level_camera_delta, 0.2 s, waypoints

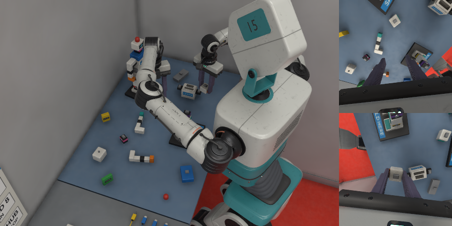R 174 1248 1257, 0 100 0, -75 0 66, 40. L -50 1212 1160, 6 98 -18, 96 0 28, 63. Base. Camera 1389, 0 75 66, 100 -1 0

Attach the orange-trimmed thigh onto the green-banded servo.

R475482455500490500490 L471504502502486501500 B500500500
